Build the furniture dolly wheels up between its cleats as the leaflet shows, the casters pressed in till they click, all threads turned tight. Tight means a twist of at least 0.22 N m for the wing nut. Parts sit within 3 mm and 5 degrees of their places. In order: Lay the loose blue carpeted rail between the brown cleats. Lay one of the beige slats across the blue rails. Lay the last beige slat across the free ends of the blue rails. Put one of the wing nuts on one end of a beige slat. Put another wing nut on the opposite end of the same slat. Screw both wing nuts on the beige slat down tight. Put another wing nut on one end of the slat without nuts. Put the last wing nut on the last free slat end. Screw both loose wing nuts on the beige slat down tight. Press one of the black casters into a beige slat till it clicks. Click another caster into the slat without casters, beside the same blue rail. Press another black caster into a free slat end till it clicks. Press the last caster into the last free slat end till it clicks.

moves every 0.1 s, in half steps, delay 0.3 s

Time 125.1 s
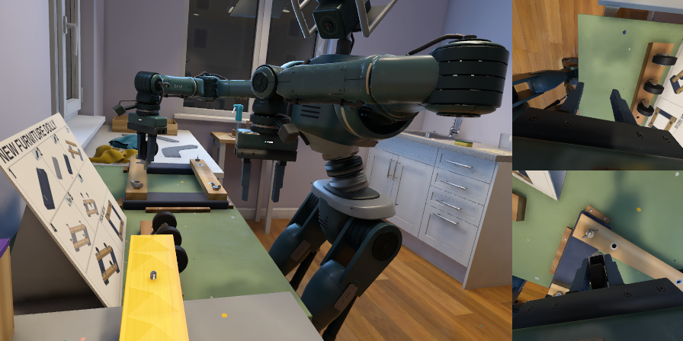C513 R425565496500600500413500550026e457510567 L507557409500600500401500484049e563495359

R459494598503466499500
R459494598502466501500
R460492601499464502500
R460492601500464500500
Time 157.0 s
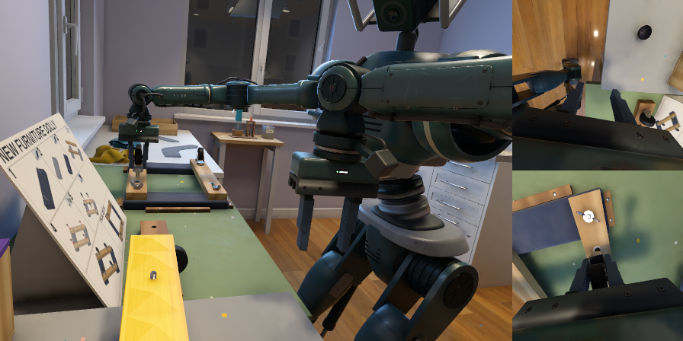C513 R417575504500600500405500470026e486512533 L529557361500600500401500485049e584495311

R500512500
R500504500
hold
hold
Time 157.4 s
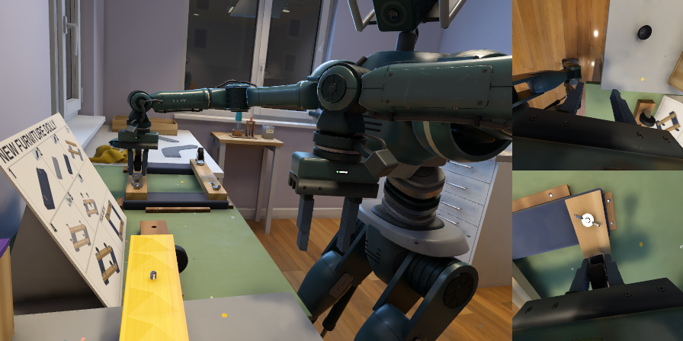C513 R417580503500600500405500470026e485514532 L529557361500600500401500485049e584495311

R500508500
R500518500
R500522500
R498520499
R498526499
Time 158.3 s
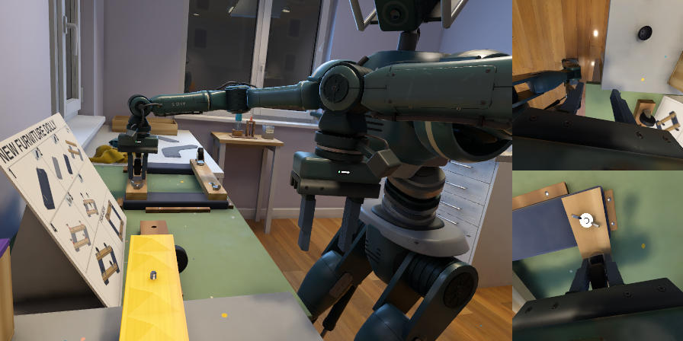C513 R417582503500600500405500470026e485515531 L529557361500600500401500485049e584495311

hold
R499522497
R499512497
R499502497
R499496497
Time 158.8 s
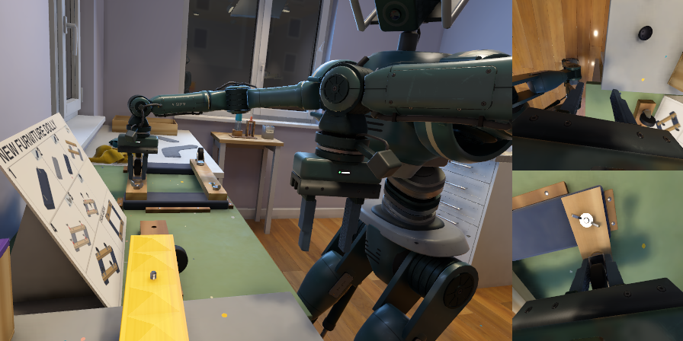C513 R417582504500600500405500470026e485516531 L529557361500600500401500485049e584495311

R499494497
hold
hold
R499494497500500500520
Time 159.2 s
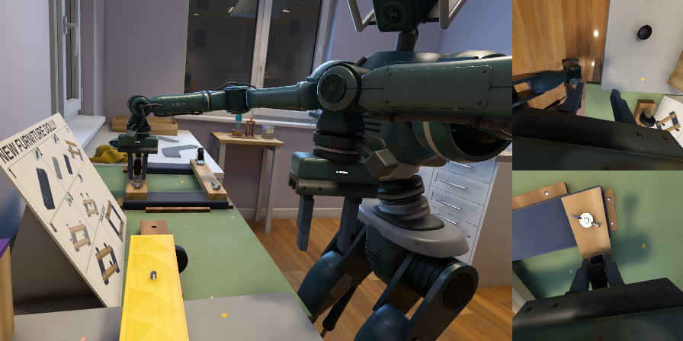C513 R417582504500600500405500470026e485515532 L529557361500600500401500485049e584495311

hold
hold
hold
hold
hold
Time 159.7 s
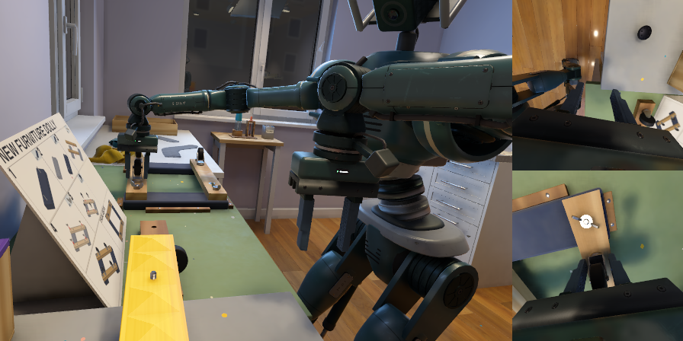C513 R417581503500600500405500470043e485515532 L529557361500600500401500485049e584495311

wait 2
R500478500e500482504
R500450500
R502422501
R506408494500504500500
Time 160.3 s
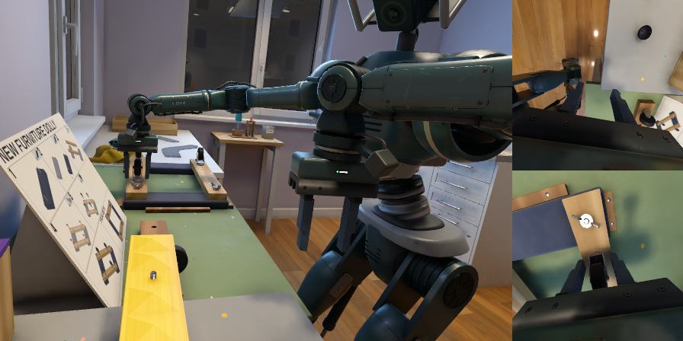C513 R417581503500600500405500470046e485515532 L529557361500600500401500485049e584495311

R515410469500512500500
R525426443500520500504
R533458420500528500500
R539486405499534497500
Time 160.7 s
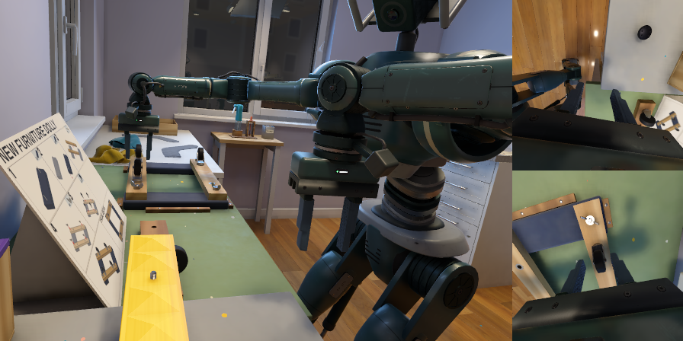C513 R417564502500600500404500472046e486508534 L529557361500600500401500485049e584495311

R542500400499536497500
R542504400500538500500
R542504400500538500500
R542504400500536500500
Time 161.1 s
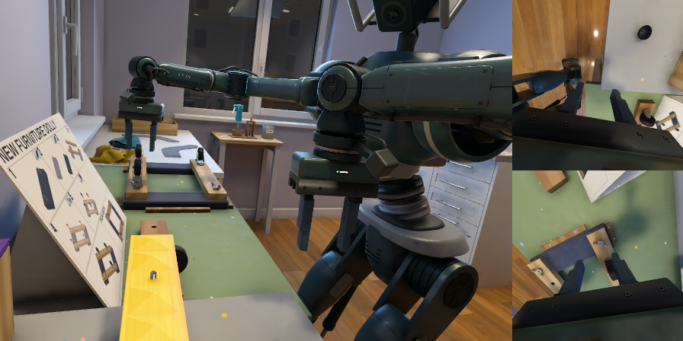C513 R425556484500600500400500494050e484505531 L529557361500600500401500485049e584495311

R542504400500536500500
R542504400500538500500
R542504400498538499500
R542504400498538499500
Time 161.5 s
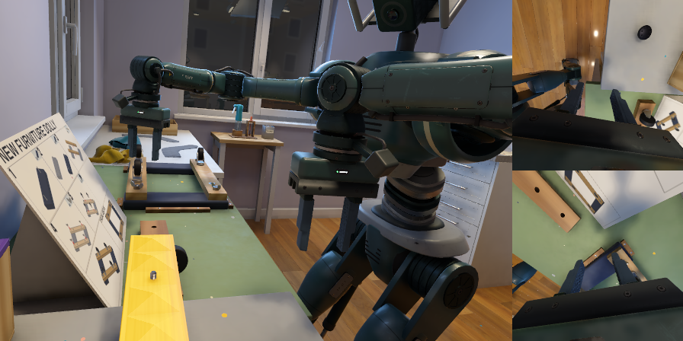C513 R434557462500600500402500521050e481506523 L529557361500600500401500485049e584495311

R541504402500536500500
R542504400499536502500
R542504400499536502500
R542504400500538500500
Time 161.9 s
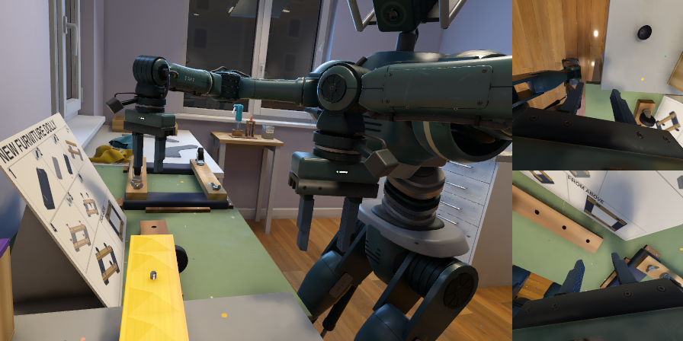C513 R443558440500600500412500548050e477507509 L529557361500600500401500485049e584495311

R541504402500538500500
R544504401500536500500
R544504401498536499500
R542502400497536501500
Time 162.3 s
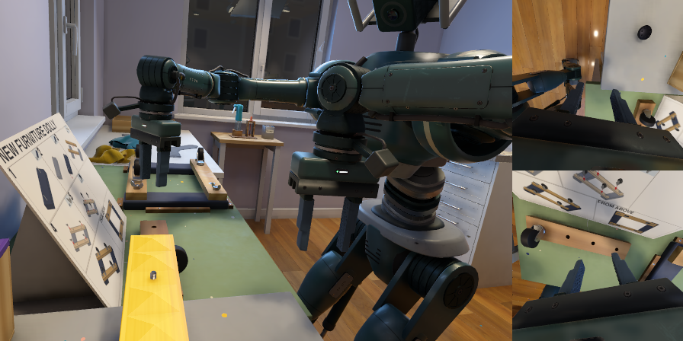C513 R453558418500600500428500570050e477507491 L529557361500600500401500485049e584495311

R540504403499536502500
R538508411500532500500
R531526428500526500500
R522544448499520502500
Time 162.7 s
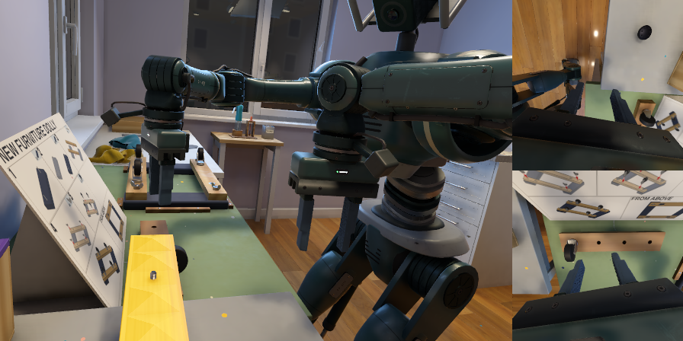C513 R462559396500600500450500587050e481507471 L529557361500600500401500485049e584495311

R509546471
R504536489500504500500
R501522498
hold
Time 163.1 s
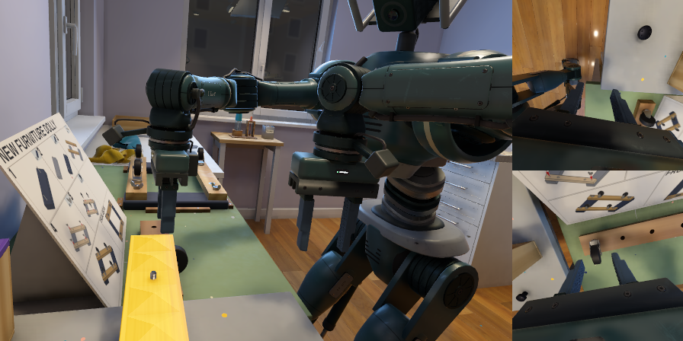C513 R468566382500600500466500594050e489509455 L529557361500600500401500485049e584495311

hold
hold
hold
R498518499500498500500
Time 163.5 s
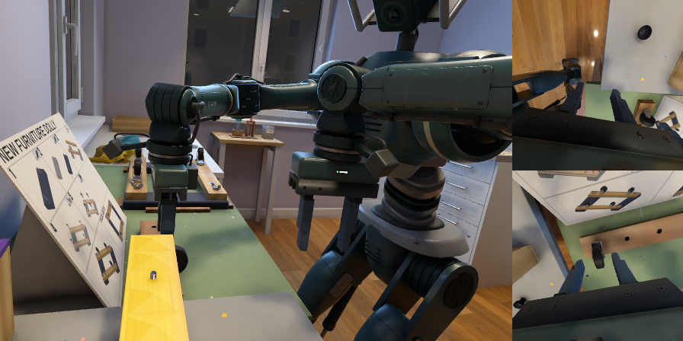C513 R468570382500600500467500595050e491512453 L529557361500600500401500485049e584495311

R497536498500496500500
R499546497500496500500
R501548498
R500550500
R498548499500500500492
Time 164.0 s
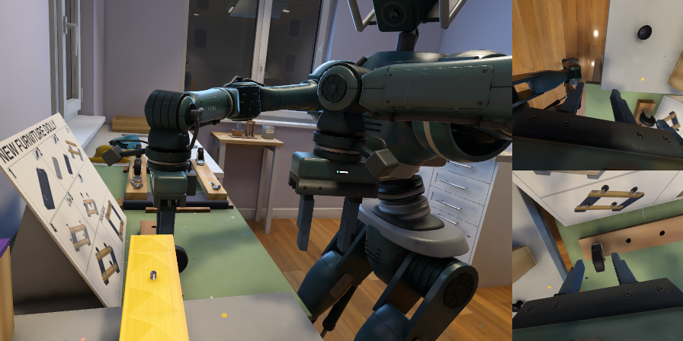C513 R468574381500600500466500594050e492513452 L529557361500600500401500485049e584495311

R498540499
R500528500
R500514500
hold
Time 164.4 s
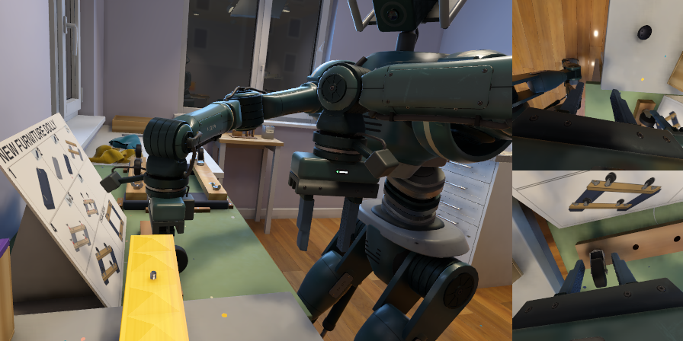C513 R468584381500600500465500594045e494518451 L529557361500600500401500485049e584495311

hold
R500500500500500500471
hold
hold
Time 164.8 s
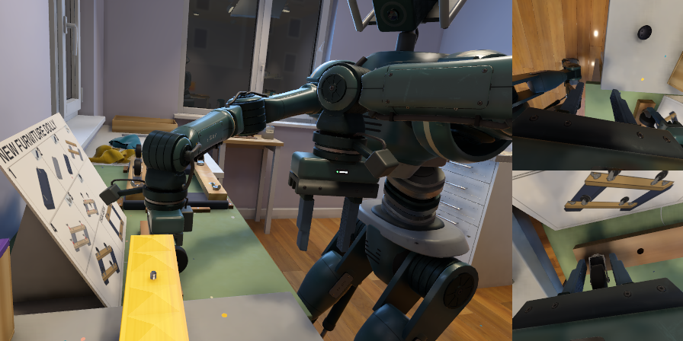C513 R468588381500600500465500594042e495520450 L529557361500600500401500485049e584495311

hold
hold
hold
hold
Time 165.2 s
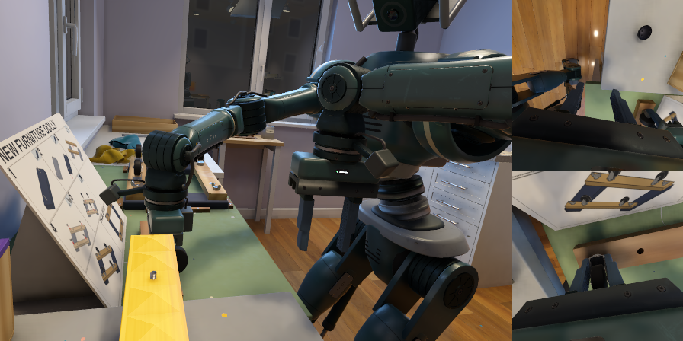C513 R468588381500600500465500594027e495520450 L529557361500600500401500485049e584495311

hold
R502478501
R501452503
R499426513500496500500
R500414530500490500500
R499426559500482500500
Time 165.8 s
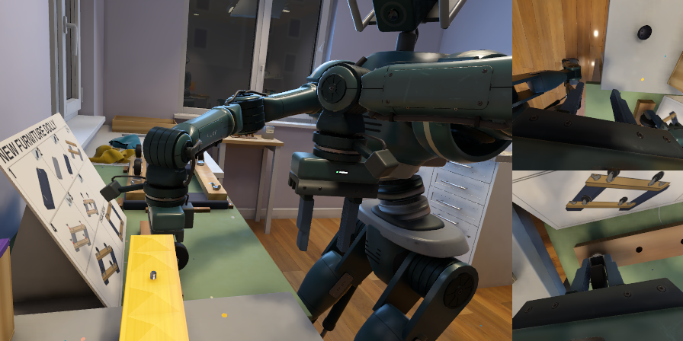C513 R468585381500600500465500594026e494520450 L529557361500600500401500485049e584495311

R503450586500474500500
R501472601501470498500
R501486606501468498500
R503492607501468498500
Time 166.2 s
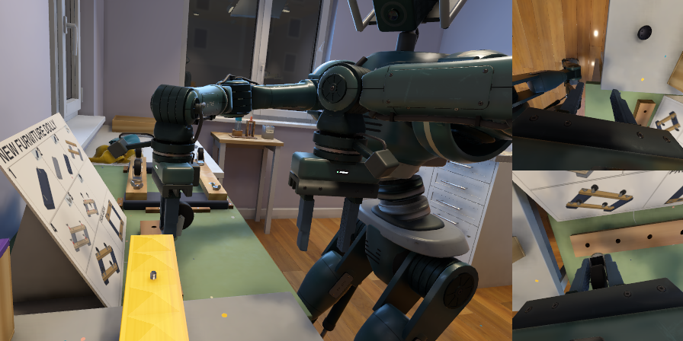C513 R468569390499600500456500590026e486512461 L529557361500600500401500485049e584495311

R503492607501468498500
R503492607501466498500
R502492608501466498500
R502492608501468498500
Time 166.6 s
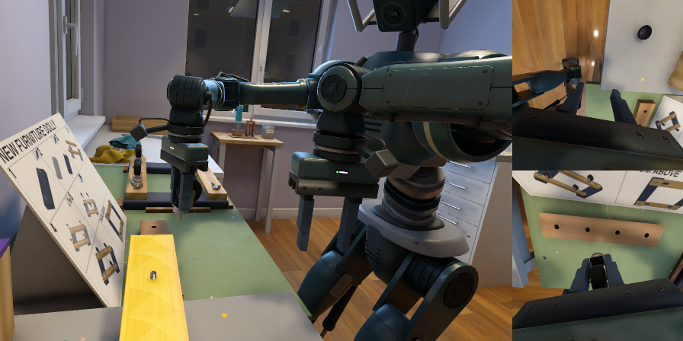C513 R468566410499600499438500579026e478511485 L529557361500600500401500485049e584495311

R502492608501468498500
R503492607502466501500
R503490607502466501500
R501490606501468498500
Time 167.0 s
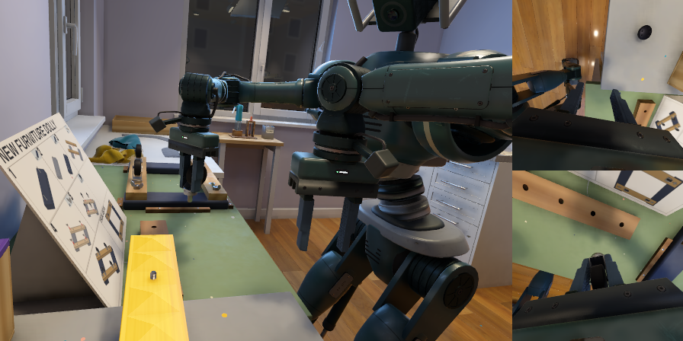C513 R469564436500600499419500559026e477510509 L529557361500600500401500485049e584495311

R501490606501468498500
R503492607501468498500
R503492607501468498500
R501492606502468501500e564484579
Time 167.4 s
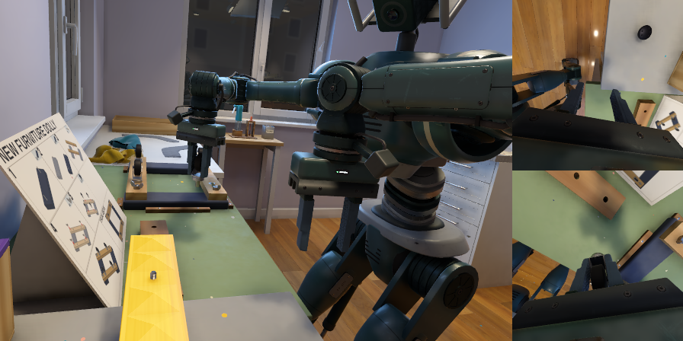C513 R469562460500600499407500537026e484508531 L529557361500600500401500485049e584495311

R501490606502466501500
R503490607501466498500
R503492607501468498500
R503492607500468500500
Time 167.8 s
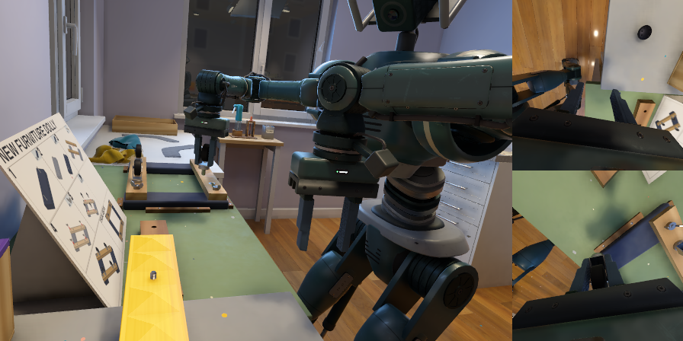C513 R469560483499600500401499514026e497506550 L529557361500600500401500485049e584495311

R502492604500468500500
R502504599502468501500
R501520590503472499500
R501542564501480498500
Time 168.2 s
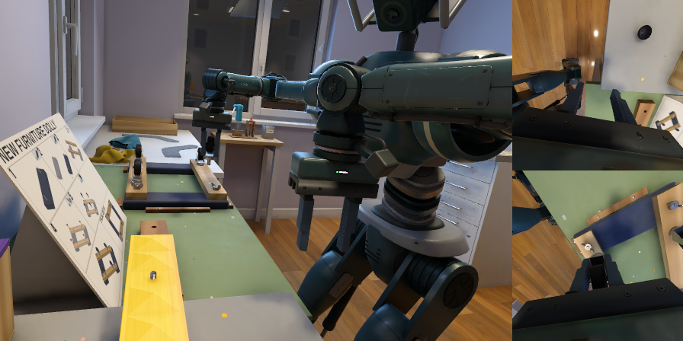C513 R470558506500600499401500489026e515504564 L529557361500600500401500485049e584495311

R501556539500486500500
R501552519
R500538504
R498520499
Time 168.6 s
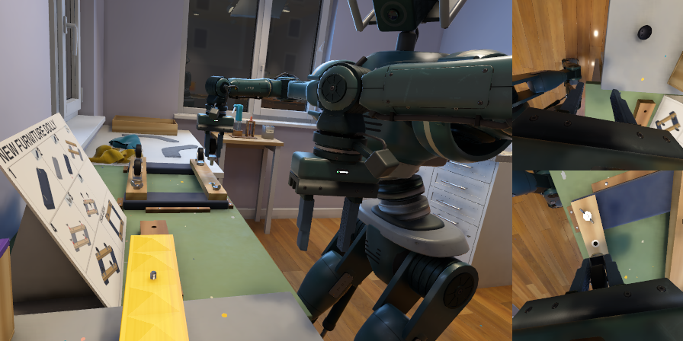C513 R470564523500600499404500472026e527503570 L529557361500600500401500485049e584495311

hold
R500500500
hold
hold
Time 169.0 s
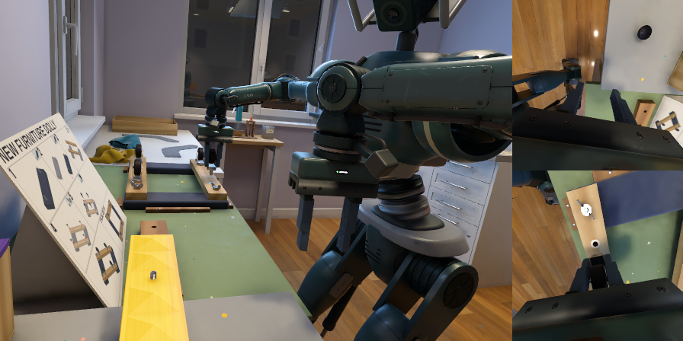C513 R470571524500600500405500470026e528503571 L529557361500600500401500485049e584495311

R506510485
R510522474
R508526477
R506524490
R502522497
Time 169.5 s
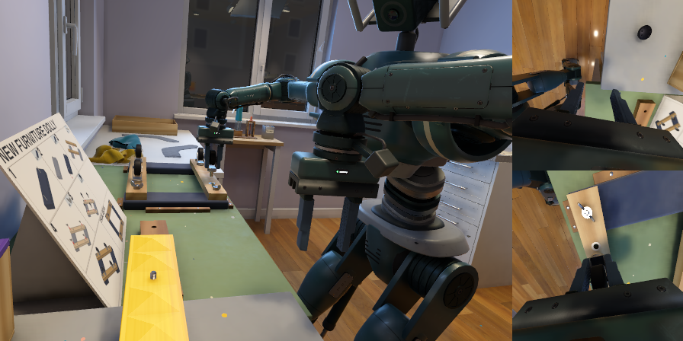C513 R471573522500600500405500470026e528503570 L529557361500600500401500485049e584495311

R501520498
R500512500
hold
hold
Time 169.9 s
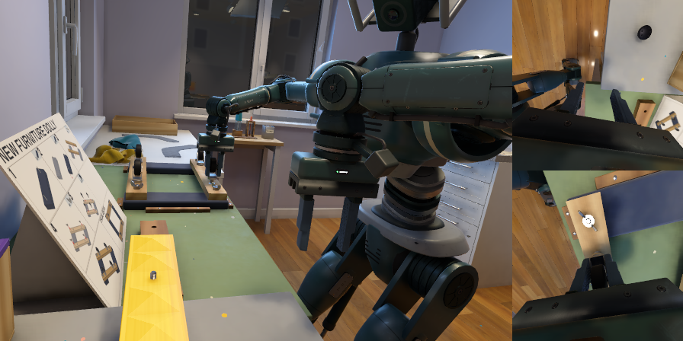C513 R472578520500600500405500470026e526504570 L529557361500600500401500485049e584495311

hold
R500508500
R500518500
R500522500
R500522500
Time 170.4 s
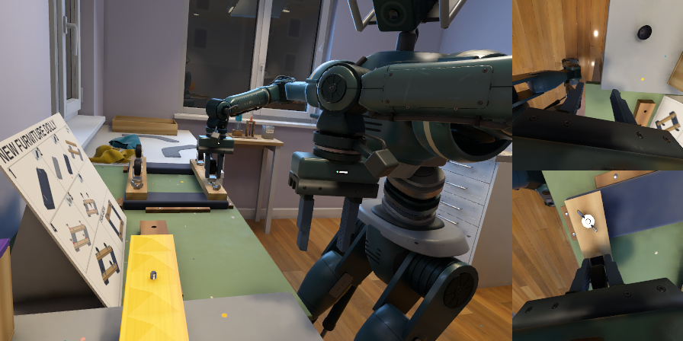C513 R472580520500600500405500470026e525504570 L529557361500600500401500485049e584495311

R500530500
R502534501
R502536501
hold
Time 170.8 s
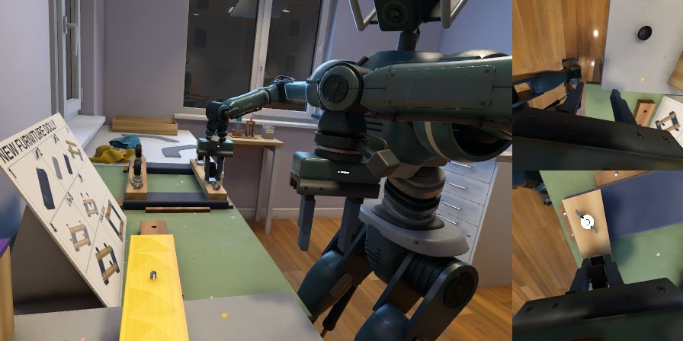C513 R472582520500600500405500470026e524505569 L529557361500600500401500485049e584495311

hold
R502524501
R502512501
R502504501
R502496501
R502494501
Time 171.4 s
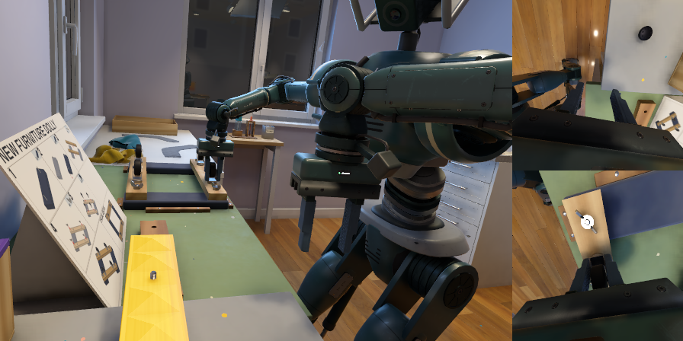C513 R472582520500600500405500470026e524505569 L529557361500600500401500485049e584495311

hold
hold
R500494500
R500494500500500500520
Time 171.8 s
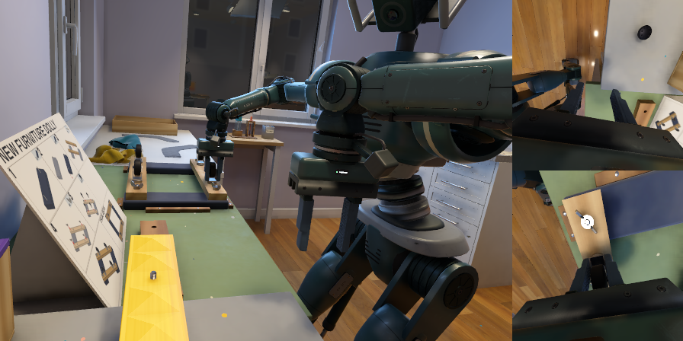C513 R472582520500600500405500470026e525505569 L529557361500600500401500485049e584495311

hold
hold
hold
hold
hold
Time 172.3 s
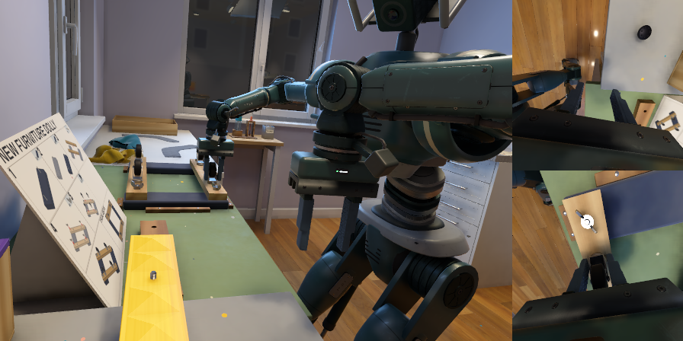C513 R472581520500600500405500470037e525505569 L529557361500600500401500485049e584495311

R500476500
R500450500
R503422499
R503406495
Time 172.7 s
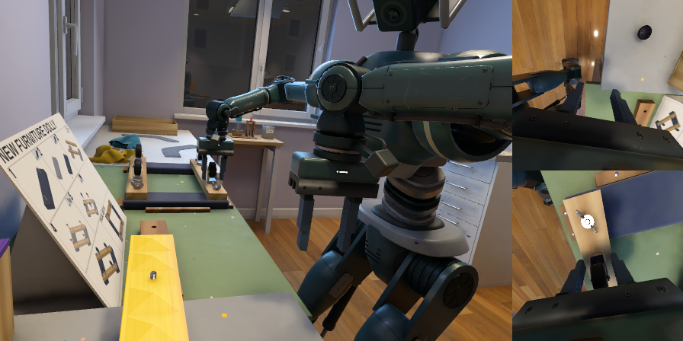C513 R472581520500600500405500470046e525505569 L529557361500600500401500485049e584495311

R507398483
R514400471498500499534
R521408454
R526422441501500498500
